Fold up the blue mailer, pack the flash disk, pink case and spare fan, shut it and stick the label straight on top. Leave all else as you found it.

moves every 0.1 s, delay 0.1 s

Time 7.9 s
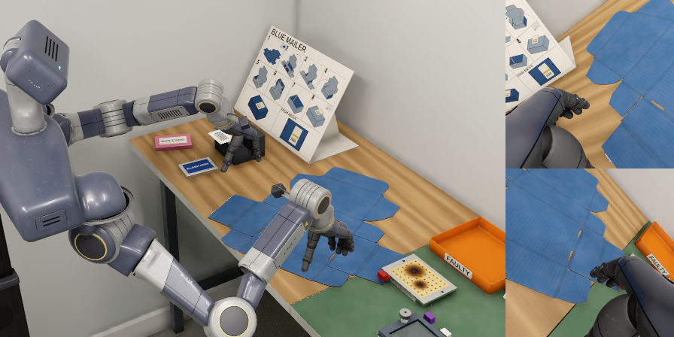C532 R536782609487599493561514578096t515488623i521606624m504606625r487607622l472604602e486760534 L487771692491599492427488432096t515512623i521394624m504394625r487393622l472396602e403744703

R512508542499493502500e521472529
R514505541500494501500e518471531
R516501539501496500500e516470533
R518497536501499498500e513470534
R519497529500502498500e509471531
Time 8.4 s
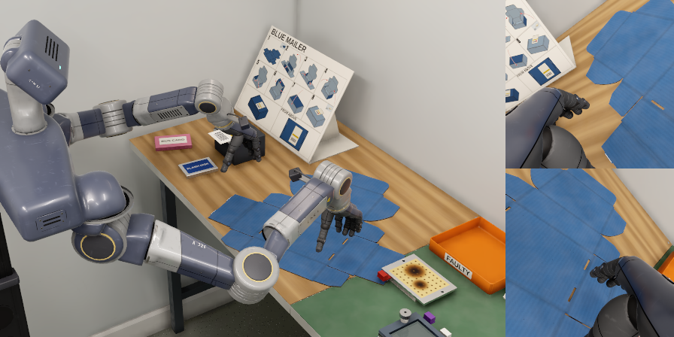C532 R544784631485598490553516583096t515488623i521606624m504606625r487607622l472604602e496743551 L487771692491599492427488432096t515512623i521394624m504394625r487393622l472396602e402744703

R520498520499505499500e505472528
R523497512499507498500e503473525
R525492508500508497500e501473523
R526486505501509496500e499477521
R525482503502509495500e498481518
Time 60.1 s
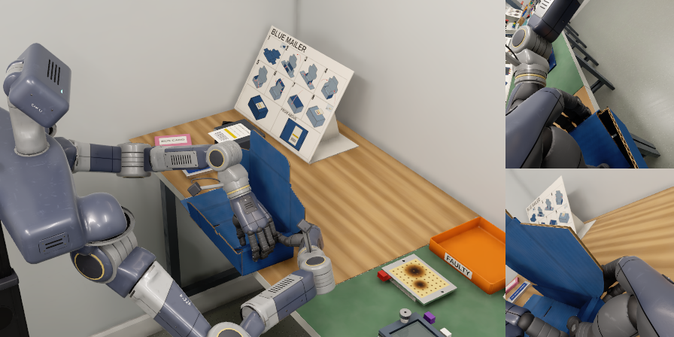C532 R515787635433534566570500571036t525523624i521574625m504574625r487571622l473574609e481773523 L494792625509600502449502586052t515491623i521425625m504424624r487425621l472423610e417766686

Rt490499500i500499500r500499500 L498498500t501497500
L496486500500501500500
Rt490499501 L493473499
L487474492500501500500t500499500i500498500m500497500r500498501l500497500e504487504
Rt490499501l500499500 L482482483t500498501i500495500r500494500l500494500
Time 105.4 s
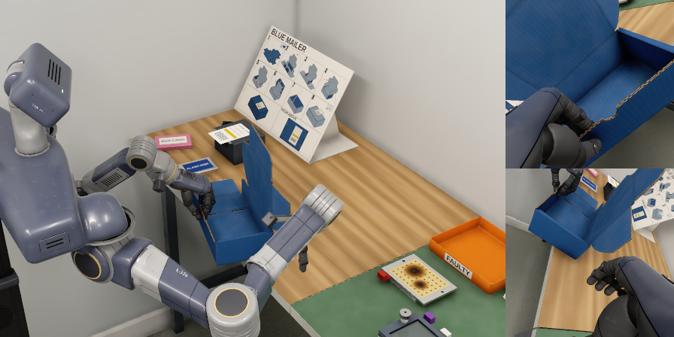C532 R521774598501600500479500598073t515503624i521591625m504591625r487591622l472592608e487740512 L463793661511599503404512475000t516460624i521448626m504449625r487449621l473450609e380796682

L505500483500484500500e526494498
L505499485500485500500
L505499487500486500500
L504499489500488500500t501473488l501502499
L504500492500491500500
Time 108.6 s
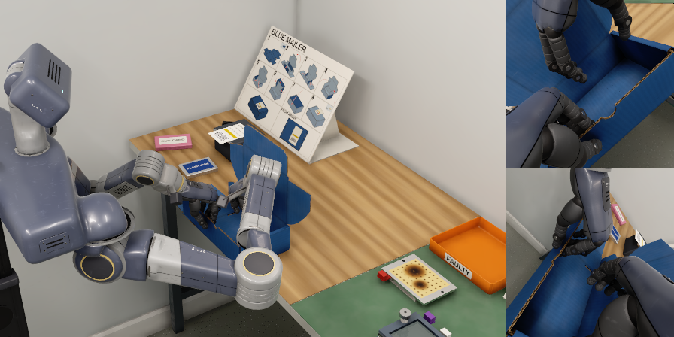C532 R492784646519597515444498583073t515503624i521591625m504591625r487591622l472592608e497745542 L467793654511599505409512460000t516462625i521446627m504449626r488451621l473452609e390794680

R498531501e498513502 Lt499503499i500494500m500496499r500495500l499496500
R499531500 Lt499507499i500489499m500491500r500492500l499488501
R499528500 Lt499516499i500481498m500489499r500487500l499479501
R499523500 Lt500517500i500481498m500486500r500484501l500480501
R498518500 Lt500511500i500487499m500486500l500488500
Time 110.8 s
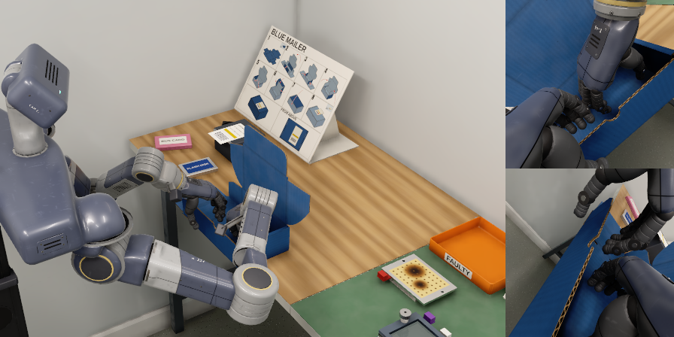C532 R491802647519597516444498583072t513502624i520590625m504588625r487591622l472592608e495754543 L465786655511599505409512460061t515491625i521415625m504415626r487415622l472413610e395789684

Rt502506501 L488468515493501499500t500518498m500482500r500481499l500486493e505489511
Rt502504500i502499500 L489482522488502498500
Rm500501500 L489493527484503497500l499494497
Rt502503500i502500500 L488498529482503497500
Rt502503501m500501500 L489499529482503497500
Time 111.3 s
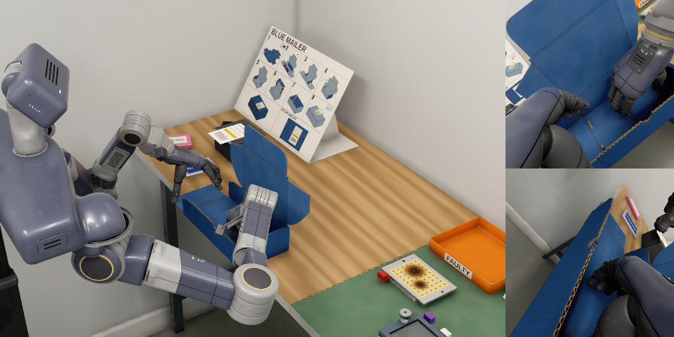C532 R491802647519597516444498583073t513502624i519589625m504589625r487591622l472592608e495754543 L459774663514598488408509461096t515512623i521394624m504394626r487393621l473399604e390789686

L489500529482503496500
L489500529482503496500
Rt502503501i502501501 L491502530481503496500
L494506532481503496500
L498513535482503497500
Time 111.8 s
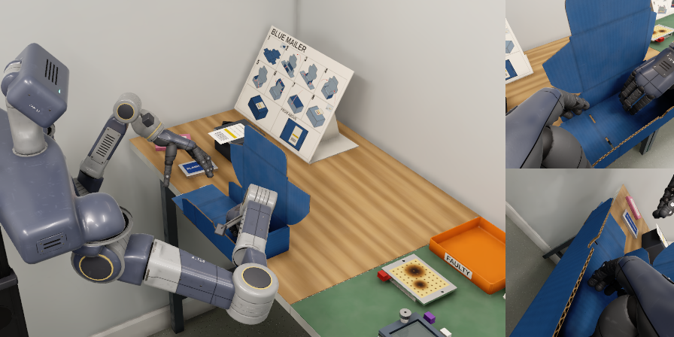C532 R490802647519597516444498583073t513501624i519589625m504590625r487591622l472592608e495754543 L453774679520584450406502465096t515512623i521395624m504394626r487393621l472396602e377796682

L502518537482503498500
L504520537482503498500
L506521537482503498500
L512523535484503498500
L519523530487502498500
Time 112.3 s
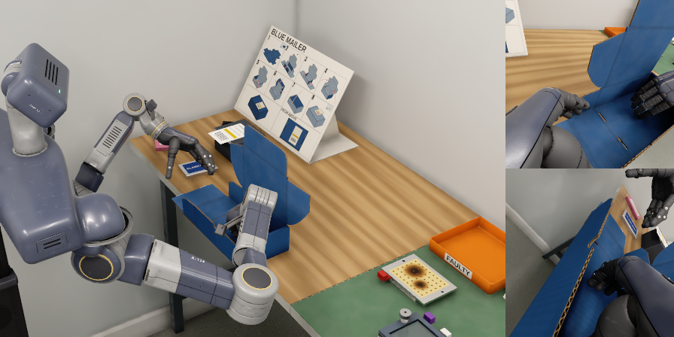C532 R490802647519597516444498583073t513501624i519589625m504590625r487591622l472592608e495754543 L454783699520561423404496472096t515512623i521395624m504394626r487393621l472396602e378794685

L529524519491501497500
L533523508495500497500
L521515502498500498500e506496503
hold
hold
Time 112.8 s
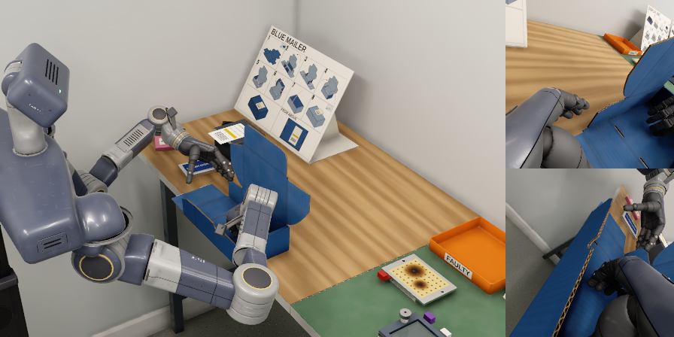C532 R490802647519597516444498583073t513501624i519589625m504590625r487591622l472592608e495754543 L466792705520550416403497475096t515512623i521395624m504394626r487393621l472396602e382790688

hold
L501501500
hold
L501501499
hold
hold
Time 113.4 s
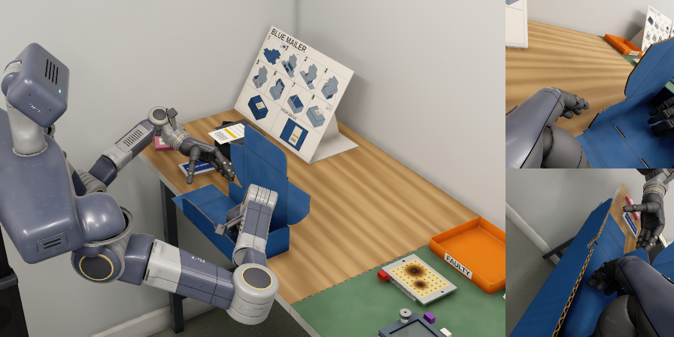C532 R490802647519597516444498583073t513501624i519589625m504590625r487591622l472592608e495754543 L466792705521550416403497475096t515512623i521395624m504394626r487393621l472396602e382791687

hold
Le497498503
Le490496508
Le486494511
Le485493512
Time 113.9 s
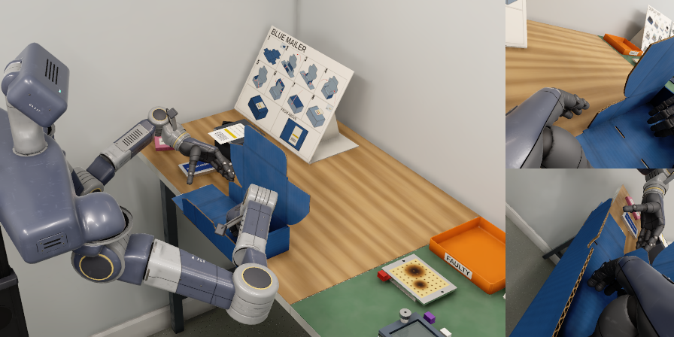C532 R490802647519597516444498583073t513501624i519589625m504590625r487591622l472592608e495754543 L466792705520550416403497475096t515512623i521395624m504394626r487393621l472396602e380790689

Le485492512
Le486491512
Le486489512
Le486488512
Le488489511
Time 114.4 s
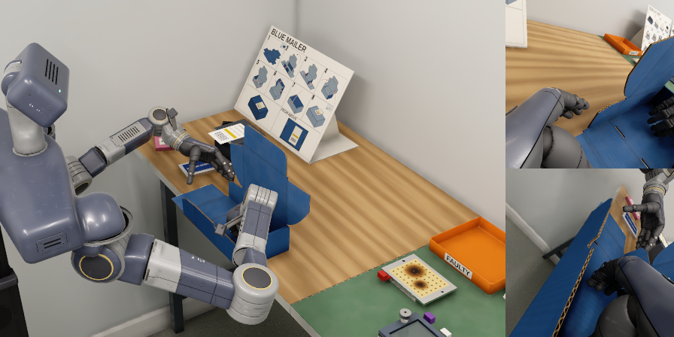C532 R490802647519597516444498583073t513501624i519589625m504590625r487591622l472592608e495754543 L466792705520550416403497475096t515512623i521395624m504394626r487393621l472396602e372785695

hold
hold
hold
L508506488500501499500e500504496
L511510476500502497500e499510491
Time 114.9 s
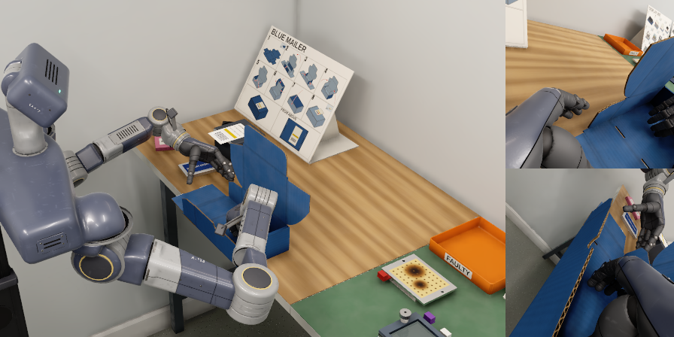C532 R490802647519597516444498583073t513501624i519589625m504590625r487591622l472592608e495754543 L466792705521550416403498475096t515512623i521395624m504394626r487393621l472396602e369782698

L496507474
L479502479
L474500478502502501500
L477500474504502501500
L486501475504490502500i501502501
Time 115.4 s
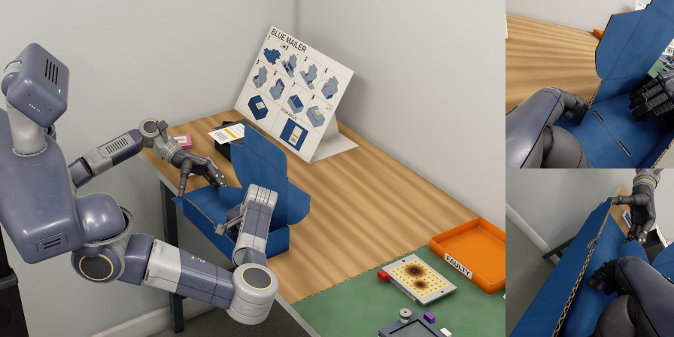C532 R490802647519597516444498583073t513501624i519589625m504590625r487591622l472592608e495754543 L459795689519553417403500477096t515512623i520393624m504394626r487393621l472396602e360791689

L497501482504477502500e476524462
L509499496505479500500e488514476
L519499507505487499500e502502497
L523500508504491502500
L521500505503492504500
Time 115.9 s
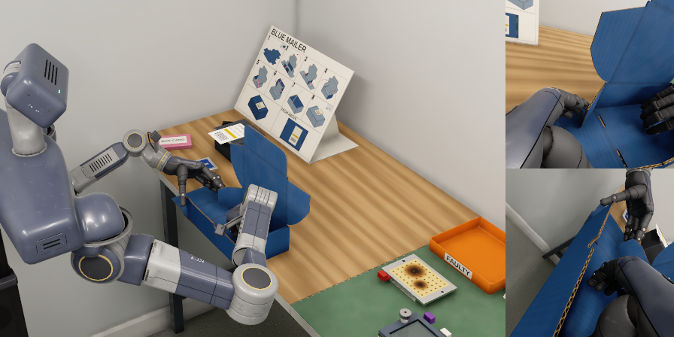C532 R490802647519597516444498583073t513501624i519589625m504590625r487591622l472592608e495754543 L464795688542560432414501448096t515513623i521395624m504394626r487393621l472396602e355797680

L513499502501495503500
Lt501498501
L502501500t502498501i500499500
hold
hold
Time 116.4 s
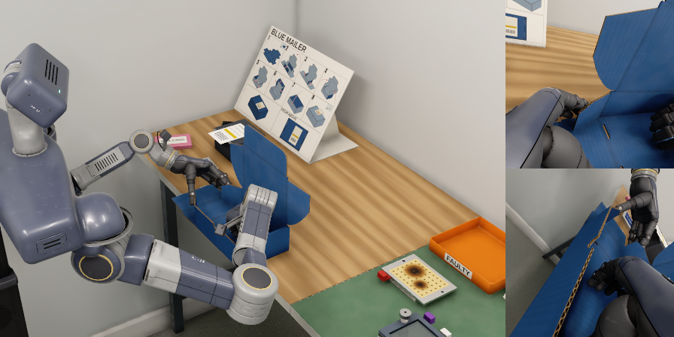C532 R490802647519597516444498583073t513501624i519589625m504590625r487591622l472592608e495754543 L467794688544561434417500445096t514513623i521395624m504394626r487393621l472396602e357796682

hold
L501500497i500505501m500505500r500506500l500503502
L501499492t501500500
L505499485501500501500r500506500l500504502
L510500479502500501500i500495498m500504499r500504500l500504502
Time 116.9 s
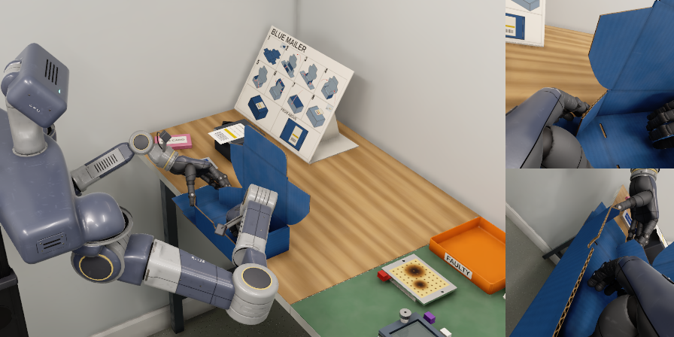C532 R490802647519597516444498583073t513501624i519589625m504590625r487591622l472592608e495754543 L468794686544562434417500444096t514513623i521403627m504398626r487399621l472398604e357797681

L515501475502500501500m500504500
L519501471502500502500t501486504i500497499m500501500
L523501467503500502500e515498505
L524502464503500502500t505485504i501500500e517497505
L517503472t510488503m500501500
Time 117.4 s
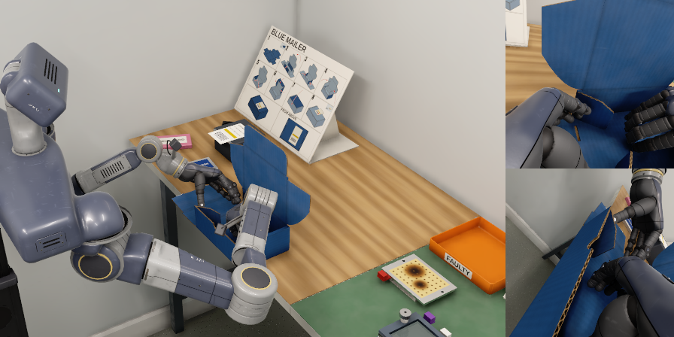C532 R490802647519597516444497583074t513500624i519587625m504590625r487591622l472592608e495754542 L475794673541566437417500445086t508504625i520404627m504401625r488402621l472402606e362796682

Ri502502500 L507501490t504494501i501499500
L502501500500500500500t502495500i501500500m501501500
Lt501495500i500501500m501501500
Lt501495500i500502500m501502500
Lt500495500i500503500m500503500
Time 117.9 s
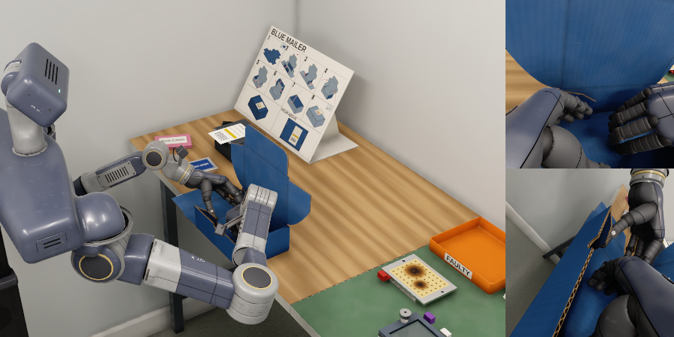C532 R490802647519597516444498583073t513501624i519589625m504590625r487591622l472592608e495754543 L478794668541567438417500444070t515491626i521406627m504405626r488402621l472402606e365796682

Lt500494500i500504500m500503500
Lt500494500i500504500m500503500
L501501500t500501499i500502499m500500499
Lt500507499i500499499m500498500
Lt500511499i500497499m500497500
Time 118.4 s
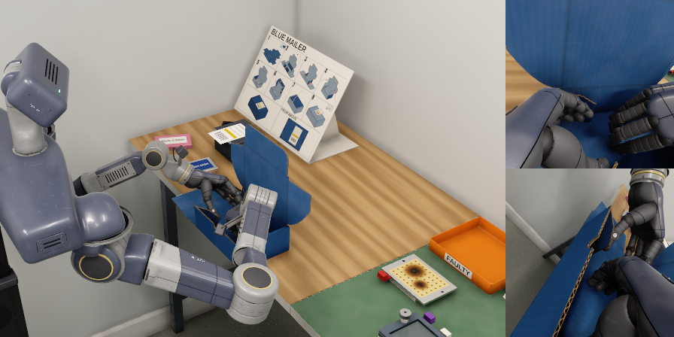C532 R490802647519597516444498583073t513501624i519589625m504590625r487591622l472592608e495754543 L478794668541567438417500444060t515485626i521411627m504409625r488402621l472402606e365796682

Lt500510499i500496499m500496500
Lt500509500i500496500
Lt500507500i500497500
Lt500506500m500497500
Li500499499
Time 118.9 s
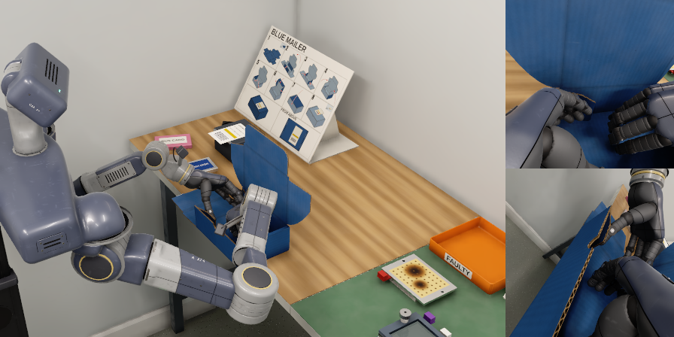C532 R490802647519597516444498583073t513501624i519589625m504590625r487591622l472592608e495754543 L478794668541567438417500444077t515498625i521405626m504406625r488402621l472402606e365796682

hold
Lt500503499
Li500499500
L496500507499500499500
L484500524496501498500t500503500i500499500m500497500
L473500537494503497500t500503500i500499500
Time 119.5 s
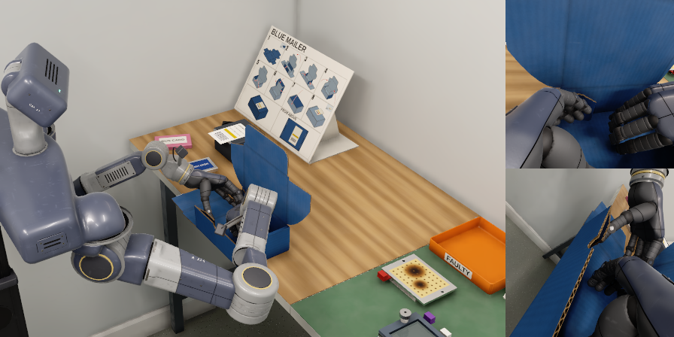C532 R490802647519597516444498583073t513501624i519589625m504590625r487591622l472592608e495754543 L477794670542566437417500445082t515501625i521404625m504405625r488402621l472402606e362797681

L467499539492503496500i500498500m500498500
L464498534489503497500t501502500e479501494
L460497526486504499500
L456496517484504501500
L454497504483503503500
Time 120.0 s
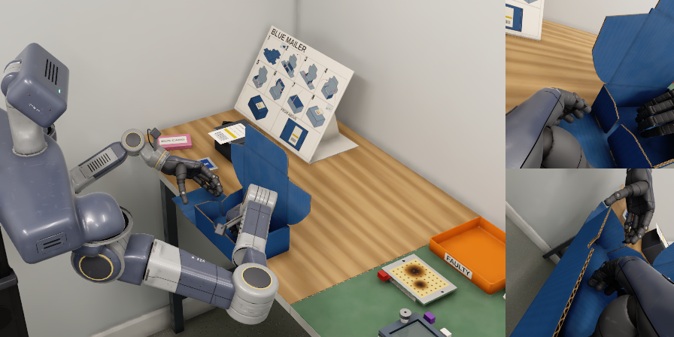C532 R490802647519597516444498583073t513501624i519589625m504590625r487591622l472592608e495754543 L459792687541552425414495449088t515505625i521402625m504402625r488402621l472402606e353798678

L455501494482502504500
L457505487482501506500e488509472
L463511484481500508500
L473522484479496511500
L484527486480495512500e518515460
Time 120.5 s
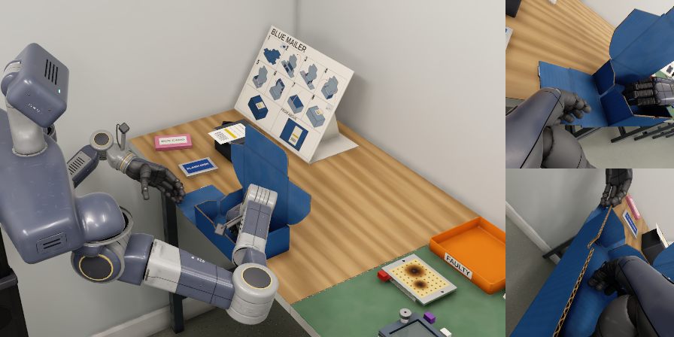C532 R490802647520597516444498583073t512501624i519589625m504590625r487591622l472592608e495754543 L433794682538524411415469456088t515505625i521402625m504402625r488402621l473401605e347805658

L495515492489497507500e516509477
L501506498e505502495
hold
L501501500
L501505499496499501500t500505499i500497500m500494500r500494500l500495498
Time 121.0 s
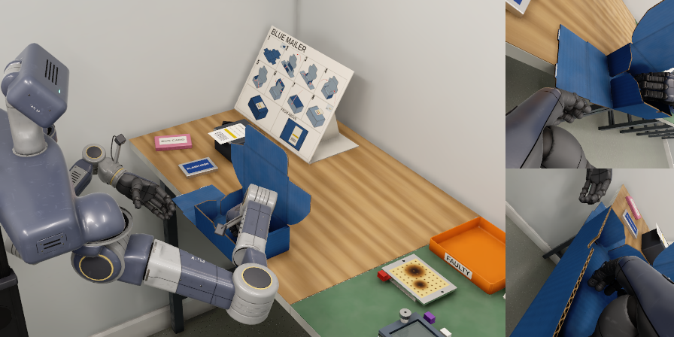C532 R490802647520597516444498583073t512501624i519589625m504590625r487591622l472592608e495754543 L430799680540514410420457458088t515505625i521402625m504402625r488402621l472402606e351807652

L502516496487494502500e522506475
L508520498484492503500i500496500e526506473
L522512508490496503500e505500506
L528500514499500500500e489496530
L518489507505501496500e492497521
